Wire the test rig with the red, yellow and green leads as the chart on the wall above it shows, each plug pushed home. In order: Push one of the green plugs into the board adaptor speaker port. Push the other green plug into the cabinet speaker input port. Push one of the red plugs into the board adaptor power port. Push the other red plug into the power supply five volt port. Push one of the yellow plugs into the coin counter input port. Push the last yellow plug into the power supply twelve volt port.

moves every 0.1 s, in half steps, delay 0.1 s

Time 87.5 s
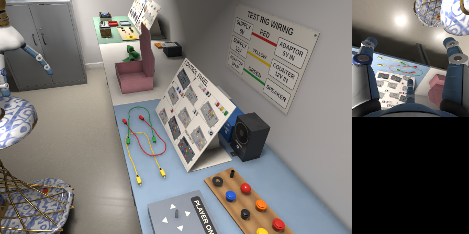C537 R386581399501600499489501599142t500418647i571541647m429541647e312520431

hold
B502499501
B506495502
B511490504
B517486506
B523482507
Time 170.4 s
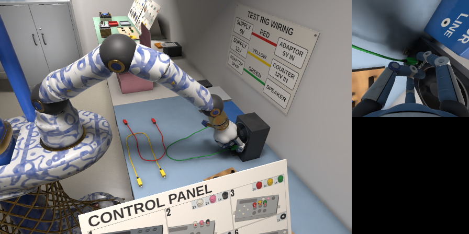C537 R560656412546587516583451526031t500524614i518513647m479512646e465556389

Ri497519501
Ri503521501
R506502499i507522501
R492506494i511523500
R476510489497500501500i511520499
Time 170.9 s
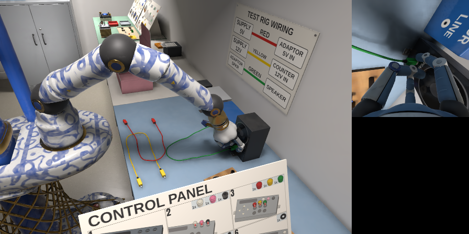C537 R559657412546587516583451526030t500524614i515515648m479512646e465556389

R470510487498498503500i513514499
R469510489i510498500
R480508491499500502500i500485500
Ri494483500
Ri493488499
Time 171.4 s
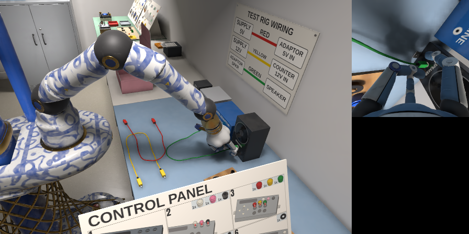C537 R553659408545588515584453528042t500524614i529525647m479512646e462554387

Ri495493499
hold
hold
Ri487492499m513493499
hold
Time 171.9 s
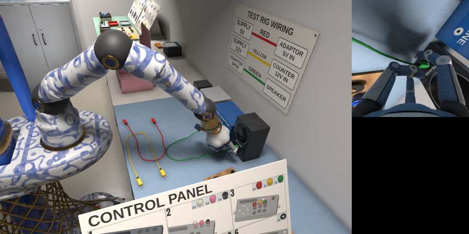C537 R552659408545588515584453528033t500524614i522513647m479512646e462554387

Ri486492498m514492498
Ri490494498m509495498
hold
hold
Rm503499499
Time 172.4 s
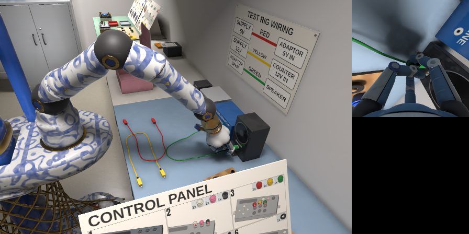C537 R552659408545588515584453528010t500524614i506503646m493503645e462554387

hold
hold
R508496503
R515494506
R517496507
R517500507
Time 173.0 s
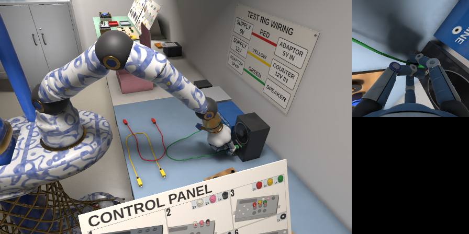C537 R554659409544588515584453528009t500524614i506502646m493502645e463554388

R518498505i497500498m504500498
R520498506i497503498m505503498
R522498507t500500499i496508498m506507499
R523498509i495514500m507513501
R528496509t500500499i495520502m506518502
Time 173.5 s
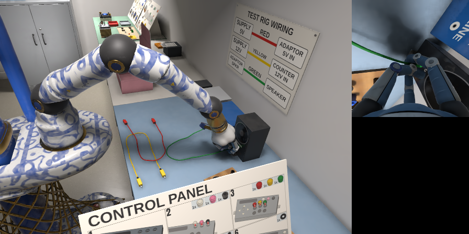C537 R558659410544589515584454528007t500524614i505496642m496497642e465557389

R531498511i496521504m503521504
R530498513
R528498512
R515498506
R502498501
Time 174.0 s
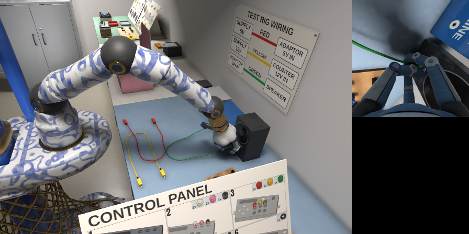C537 R558659410543589515584454528010t500524613i505494642m497494642e466558389

R491500499
R487500498
R493498500i498500499m499500499
Ri498493498m500493497
Ri498488496m500488494
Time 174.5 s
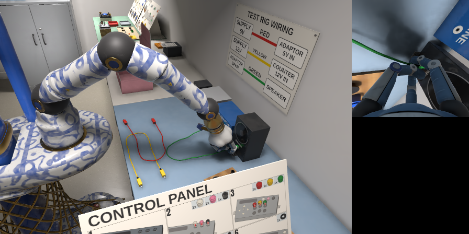C537 R555660409544588515584453528011t500524613i504508645m496508646e464555388

Ri497488495m502488493
Ri499496498m503493496
Rt500500501i499504500m503503501
Ri499507502m503507503
Rt500500501m503506502
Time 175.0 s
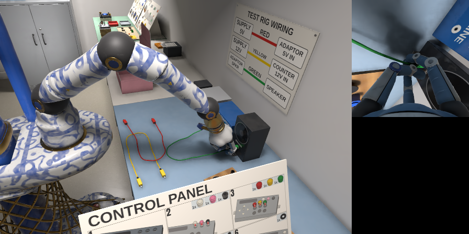C537 R555659409545588515584453528009t500524613i505496643m494495642e464555388

R498500499
Ri497501499m502502500
Rt500500499
hold
Rt500500499i512509501m487509502
hold
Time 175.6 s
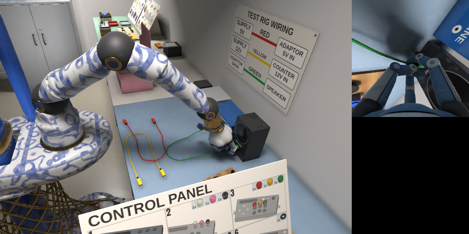C537 R555659409545588515584453528009t500524614i507502646m494502645e464555388

Ri511507501m489508501
Rt500500501
hold
Rt500500501
Rm499500500
hold
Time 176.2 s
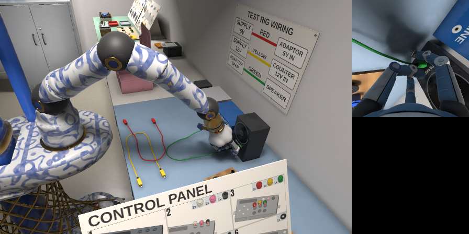C537 R555659409545588515584453528030t500524614i519511647m481512646e464555388

hold
hold
hold
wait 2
R502498501
hold
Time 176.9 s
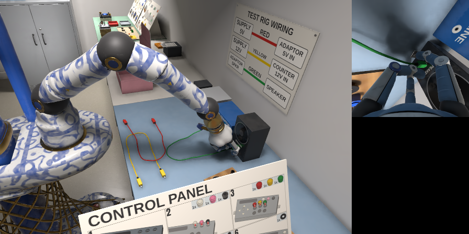C537 R555659409545588515584453528030t500524614i519511647m480511646e464555388

hold
hold
hold
R491482496
R480460494
R467442492500498500500
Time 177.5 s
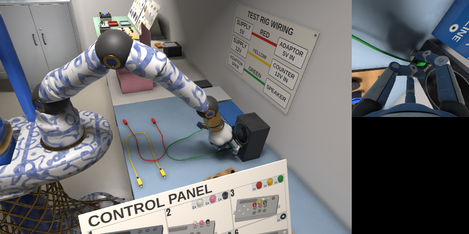C537 R554656409545588515584453528030t500524614i519511647m480511646e463554388

R460434495500494500500
R452444506500482500500
R444460522499468502500
R442480536499456502500
R438494545499448502500
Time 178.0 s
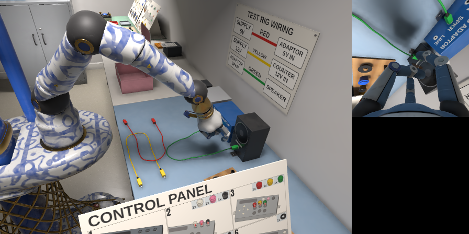C537 R540643411542588521578453542030t500524614i519511647m480511646e450543383

R439498548499446502500
R439498548499446502500
R437500549499446502500
R437500549499446502500e495518465
R440500549499446502500
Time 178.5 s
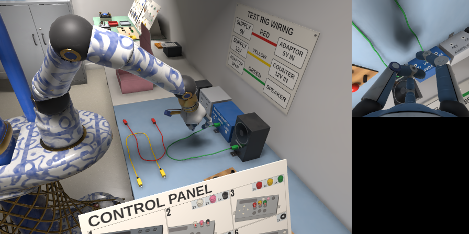C537 R523642425526590536548456576030t500524614i519511647m480511646e444543374

R437500549501444503500
R436498551501444503500
R436500551499446502500
R440500549499448502500
R439500551499446502500
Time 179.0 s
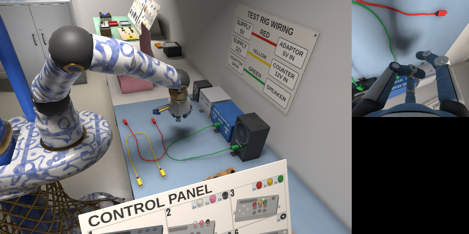C537 R505642439504591542505458590030t500524614i519511647m480511646e445547369

R439500551499446502500
R438502552499448502500
R439510551499458502500
R441522547499470502500
R450530538499484502500
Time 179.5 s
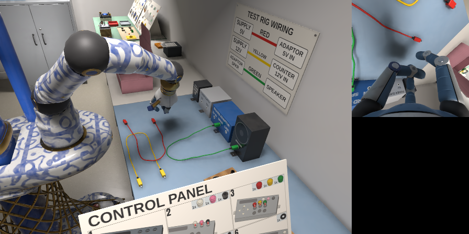C537 R488644453485591538465459584030t500524614i519511647m480511646e451550372

R462532527
R480518515
hold
R500500500
hold
hold
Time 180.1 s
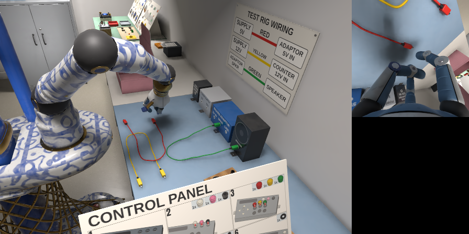C537 R481649458483591537461459583030t500524614i519511647m480511646e454551376

hold
hold
R498516499500498500500
R497534501
R497548501
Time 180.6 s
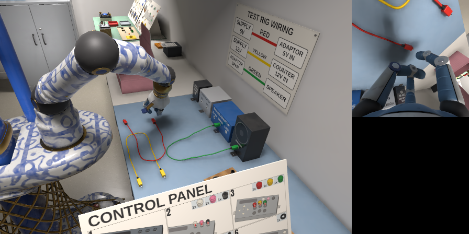C537 R481652458482591537461459582030t500524614i519511647m480511646e455552376

R497554501
R500546500499498497500
R500534500
R498518499
hold
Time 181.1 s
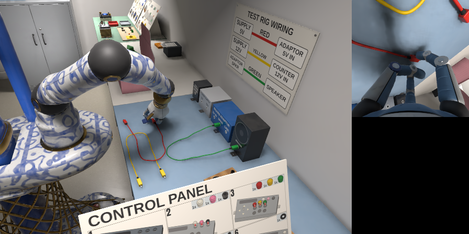C537 R480664458482591537460459582030t500524614i519511647m480511646e461557378

hold
hold
hold
hold
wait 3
R502502501499496502500
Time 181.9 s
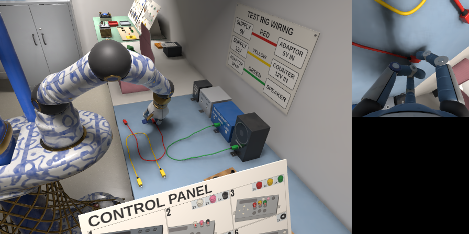C537 R480664458483591537459460582030t500524614i519511647m480511646e461557378

R502504501501494503500
R502506501
R500506500500498500500
R499506502
R500506500
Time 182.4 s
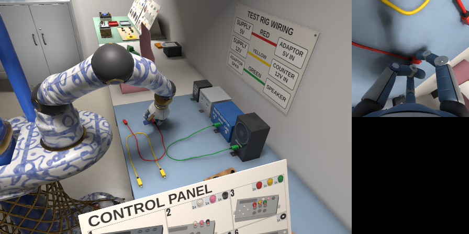C537 R480665458481591536457459581030t500524614i519511647m480511646e463559378

R500500500i501500500
Rm500499501
hold
hold
hold
hold
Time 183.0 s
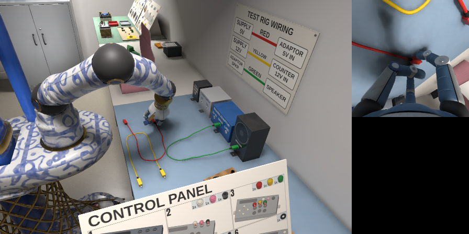C537 R481665458481591536457459581030t500524614i520511647m480511647e463559378

R498498499m499499500
R498494499
Rm499500499
Rm500501499
Rm500501500
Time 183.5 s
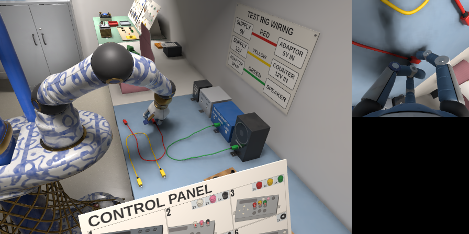C537 R480665458481591536457459581031t500524614i520511647m480511646e462559378

hold
Ri492495500m509495500
Ri480489490m521488489
Ri478488487m522487487
Ri478488485m521488485
Ri477493484m523493484
